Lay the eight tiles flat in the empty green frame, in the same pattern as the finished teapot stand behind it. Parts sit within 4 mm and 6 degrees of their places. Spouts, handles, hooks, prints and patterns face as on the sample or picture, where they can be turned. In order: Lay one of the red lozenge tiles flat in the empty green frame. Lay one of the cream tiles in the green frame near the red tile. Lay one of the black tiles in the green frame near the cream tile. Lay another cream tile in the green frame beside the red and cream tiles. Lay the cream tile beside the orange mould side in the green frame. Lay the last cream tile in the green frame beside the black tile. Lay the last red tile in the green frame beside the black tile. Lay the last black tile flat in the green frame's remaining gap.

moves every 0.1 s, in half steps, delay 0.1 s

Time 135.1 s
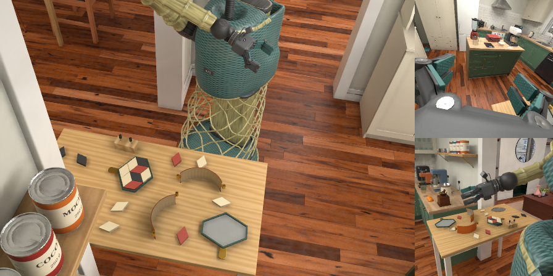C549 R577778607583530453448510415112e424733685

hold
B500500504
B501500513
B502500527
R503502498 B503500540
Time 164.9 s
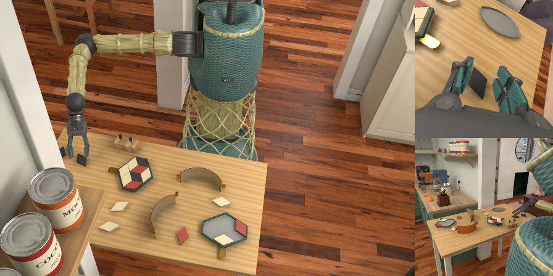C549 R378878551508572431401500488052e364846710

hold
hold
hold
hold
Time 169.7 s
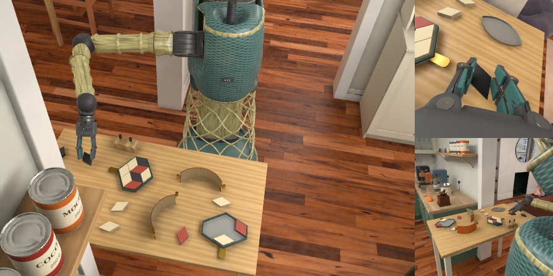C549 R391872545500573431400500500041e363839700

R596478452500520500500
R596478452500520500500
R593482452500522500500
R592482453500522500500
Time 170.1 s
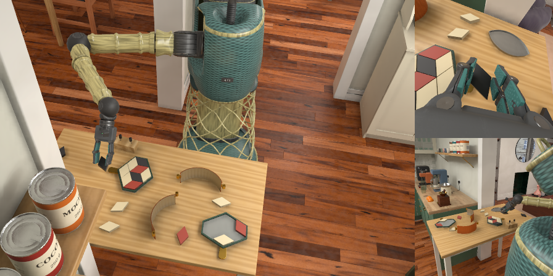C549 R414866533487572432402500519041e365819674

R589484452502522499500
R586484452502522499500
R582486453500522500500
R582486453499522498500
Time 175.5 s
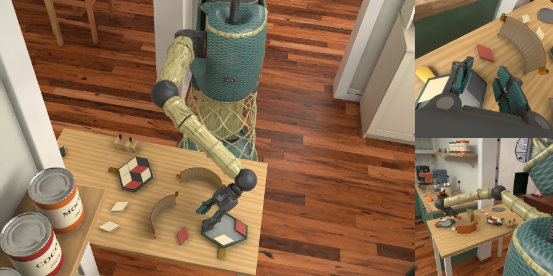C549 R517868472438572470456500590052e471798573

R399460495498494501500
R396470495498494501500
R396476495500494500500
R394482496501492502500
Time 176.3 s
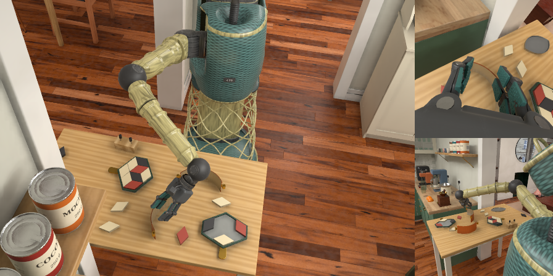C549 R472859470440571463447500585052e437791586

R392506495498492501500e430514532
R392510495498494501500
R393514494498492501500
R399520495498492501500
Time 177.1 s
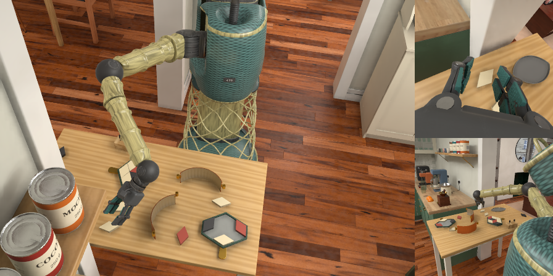C549 R429868467444571457439500579052e415798598

R473544500498498501500
R488536501
R497522502
R501512502
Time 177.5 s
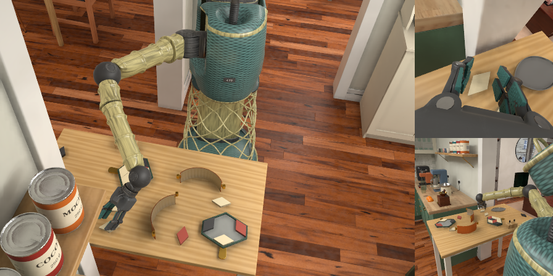C549 R423877467444570456438500578052e412803599

R503506500
hold
hold
hold
hold
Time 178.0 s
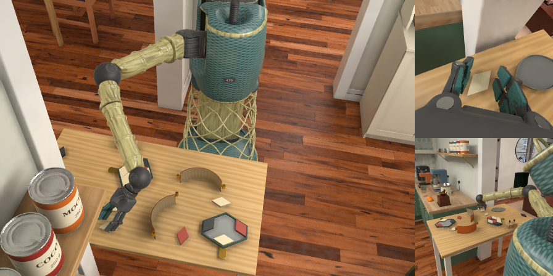C549 R424878467444570456438500579052e412803599

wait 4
R503502500
R503508500
R501514502
R501514502
R501508502
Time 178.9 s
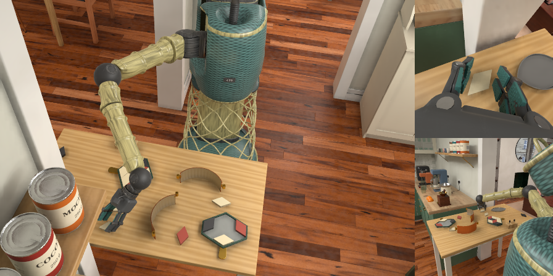C549 R424881467444570456438500579052e412804599

R503502500
hold
R500500500500500500460
R500500500500500500460
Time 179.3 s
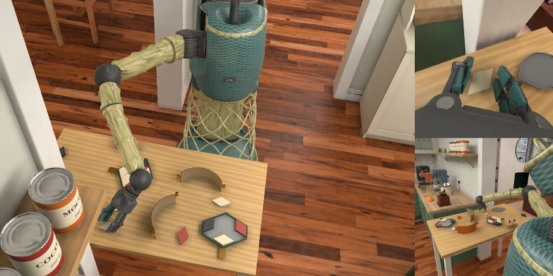C549 R424882467444570456438500578051e412804599

R501498502500500500460
R501498502500500500490
R501498502500500500490
R500498500500500500490
hold
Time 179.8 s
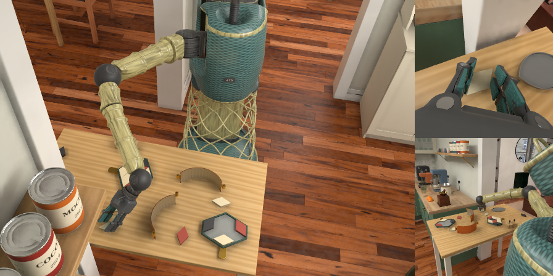C549 R424882467444570456438500578041e412804599

R503498500
hold
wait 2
R500488500
R503474500
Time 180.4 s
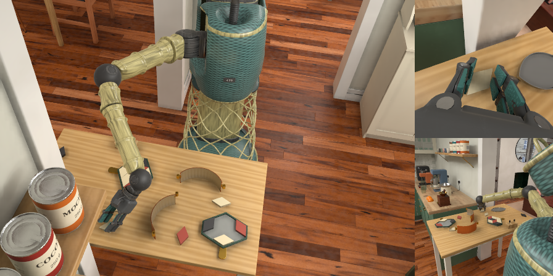C549 R424882467444570456438500578041e412804599

R513452501
R529436499
R555430498500502500500
R577434498500506500500e535474480
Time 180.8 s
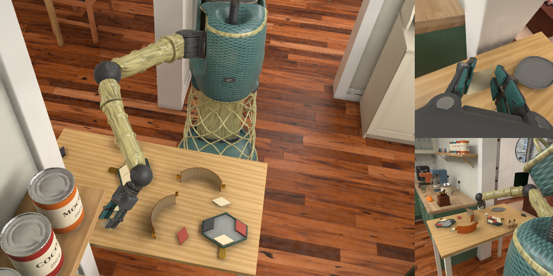C549 R428871467444570456438500578041e414798599

R594444495501506502500
R600456493501506502500
R606466494500506500500
R607474496500506500500
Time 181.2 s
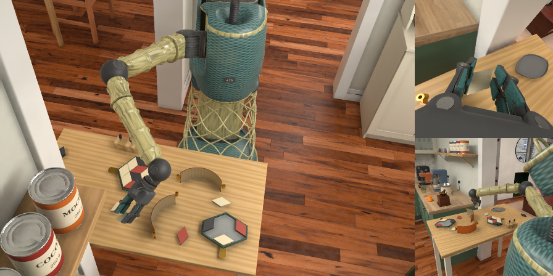C549 R445861466442570458441500581041e422794594

R609482495500506500500
R610490494500506500500
R610496494500506500500
R610500496500506500500
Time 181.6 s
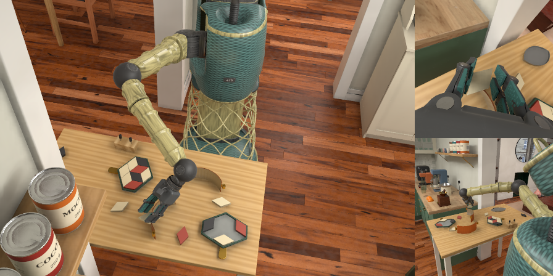C549 R471857465440570461445500584041e442792584

R610502496500506500500
R611508495500506500500
R609512495500506500500
R609512495498504501500
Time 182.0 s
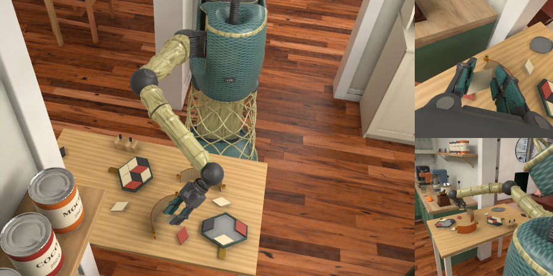C549 R495858464439570464449500586041e461793577

R609514495498504501500
R609516495500506500500
R610516494500506500500
R609516495500506500500
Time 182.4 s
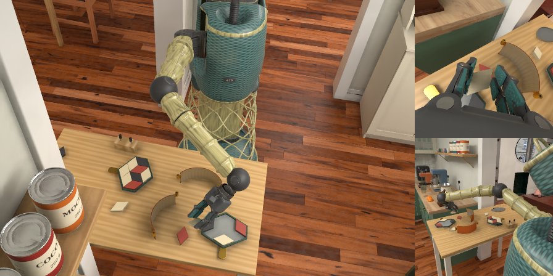C549 R516861462437570466453500588041e476797573

R607518496
R603522497498504501500
R588528497498504501500
R571532497500504500500
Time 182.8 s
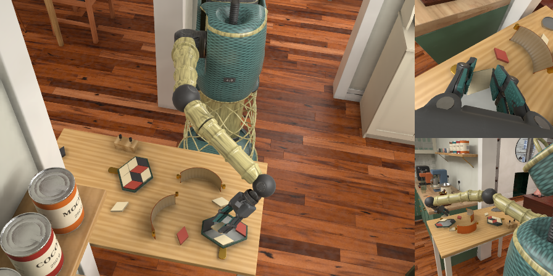C549 R542866461435570469457500590041e505806570

R545532498
R524530500
R509520499
R502512499
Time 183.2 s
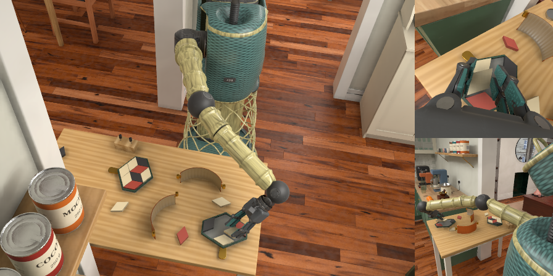C549 R550872461435570470458500591041e513812570

R500506500
hold
hold
hold
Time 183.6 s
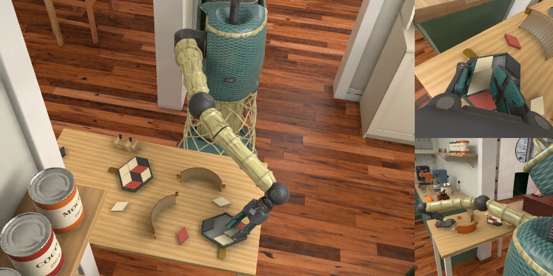C549 R550874461435570470458500591041e513813570

R501500502
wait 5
R498500501
hold
R498498501500502500500
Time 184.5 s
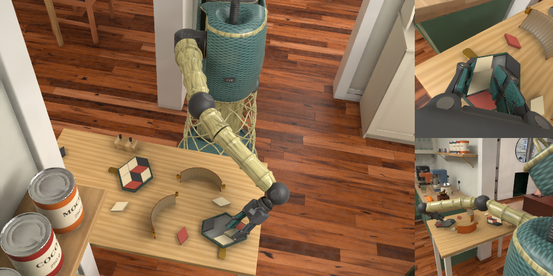C549 R550874461435570470458500591041e513813570

hold
hold
R503500500
R503502500
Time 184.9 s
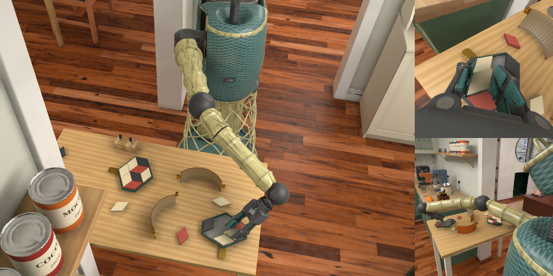C549 R550874461435570470459500591041e513813570

hold
R501500502
hold
R501500502
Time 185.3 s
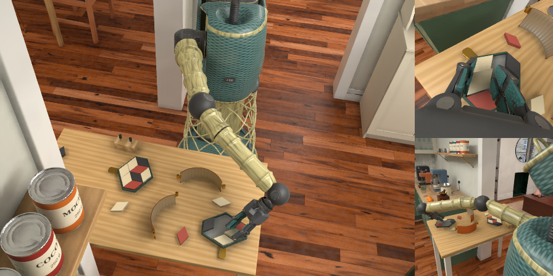C549 R551874461435570470459500591041e513813570

hold
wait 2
R500502500
R503506500500502500500
R503510500
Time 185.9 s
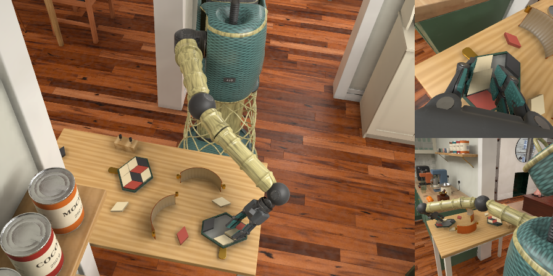C549 R551875461435570471459500591041e514814570

R501512502
R500512500
R502510499
R505508497
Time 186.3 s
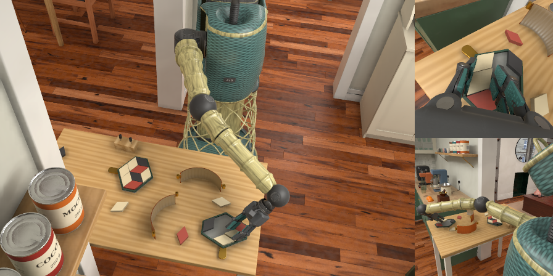C549 R551878461435570471459500591041e515816570

hold
hold
R500500500
hold
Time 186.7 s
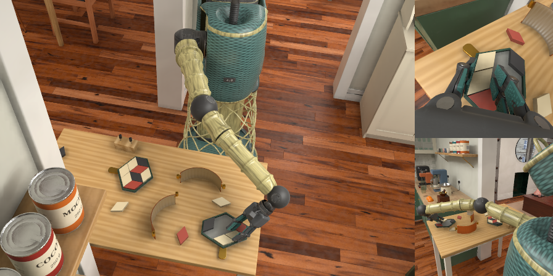C549 R551878461435570471459500591041e516816570

hold
R500500500500500500511
hold
hold
hold
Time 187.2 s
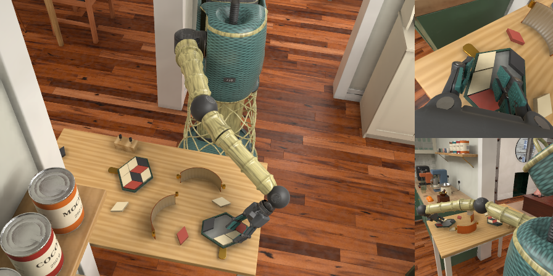C549 R551878461435570471459500591052e516816570

R500494500
R500486500
R497472510500500497500
R490460527503500490500
R477458548507500483500
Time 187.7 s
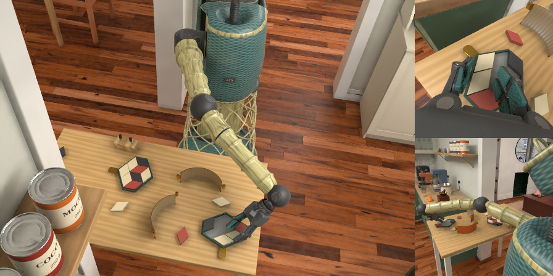C549 R551876461435570471459500591052e514814570

R465468568513502474500e370456499
R460482582516502467500e351466504
R457492589516502464500e347476512
R459500592516502464500e355492516
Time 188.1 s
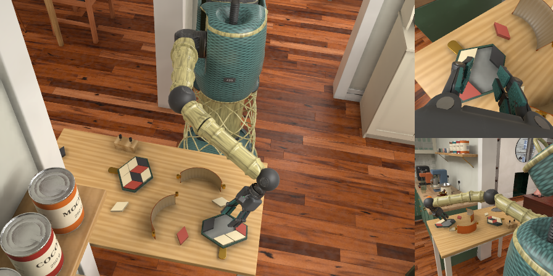C549 R545869475448582477459501591052e488804570

R461510591518502466500
R464522581515502470500
R471532567513502474500
R480536548511502480500
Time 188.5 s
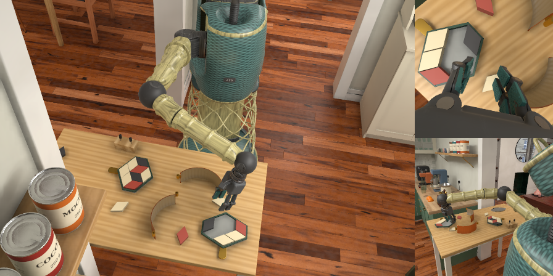C549 R536872495472595487460501592052e454805576

R490534527508500490500
R496528512505500497500
R501520504
R501510502
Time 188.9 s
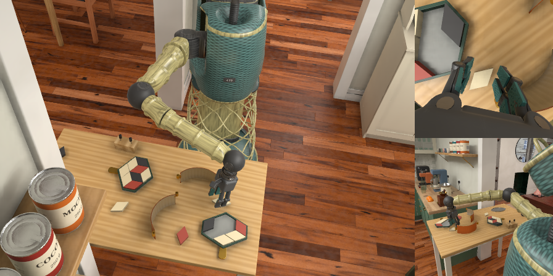C549 R533879500479597491461500592052e450809577

R500504500
hold
hold
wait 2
R501506502500502500500
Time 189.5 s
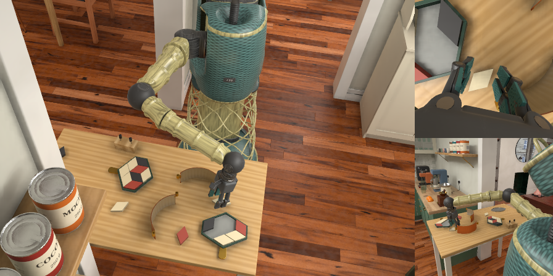C549 R533880500479597491461500592052e450809576

R501512502500504500500
R501518502
R500520500
R500514500
